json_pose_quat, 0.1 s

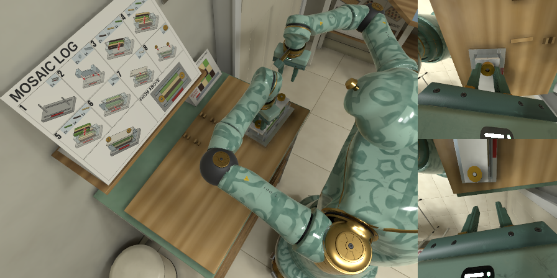R 446 -270 142, 0 0 -100, 100 9 0, 37. L 443 -60 113, 1 1 -100, 94 -35 0, 27. Base. Camera 248 451 972, 32 -38 -87, -84 -54 -7
{"right": {"position": [0.446, -0.270, 0.142], "rotation": [0.003, 0.673, 0.740, 0.000], "gripper": 0.037}, "left": {"position": [0.443, -0.060, 0.113], "rotation": [0.003, -0.821, -0.571, -0.006], "gripper": 0.027}, "base": [0.000, 0.000, 0.000]}

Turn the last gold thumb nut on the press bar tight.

{"right": {"position": [0.445, -0.270, 0.142]}, "left": {"position": [0.442, -0.059, 0.112], "rotation": [0.008, -0.917, -0.400, -0.004], "gripper": 0.017}}
